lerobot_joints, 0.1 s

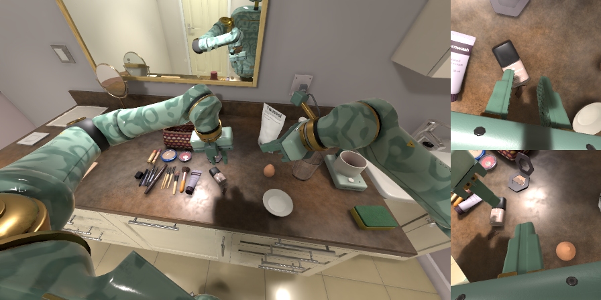R joints 80 17 -63 101 -129 79 -23, 506 88 171, 17 69 -70, 97 -24 0, 0. L joints 73 53 -59 122 -146 118 -132, 464 217 93, 17 -10 -98, 41 -90 16, 29. Torso joints 265. Camera 169 38 471, 64 34 -69, 47 -88 0
{"right_j1.pos": 79.9, "right_j2.pos": 17.3, "right_j3.pos": -63.3, "right_j4.pos": 101.1, "right_j5.pos": -129.2, "right_j6.pos": 79.3, "right_j7.pos": -23.0, "right_grip.pos": 0, "left_j1.pos": 72.6, "left_j2.pos": 52.7, "left_j3.pos": -58.9, "left_j4.pos": 122.1, "left_j5.pos": -146.0, "left_j6.pos": 117.8, "left_j7.pos": -132.3, "left_grip.pos": 26, "t1.pos": 264.7}

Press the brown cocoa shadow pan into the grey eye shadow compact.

{"right_j1.pos": 80.0, "right_j2.pos": 18.3, "right_j3.pos": -62.6, "right_j4.pos": 101.8, "right_j5.pos": -128.2, "right_j6.pos": 79.4, "right_j7.pos": -23.7, "right_grip.pos": 0, "left_j1.pos": 78.9, "left_j2.pos": 48.0, "left_j3.pos": -68.2, "left_j4.pos": 120.3, "left_j5.pos": -143.9, "left_j6.pos": 122.3, "left_j7.pos": -142.2, "left_grip.pos": 26, "t1.pos": 264.6}
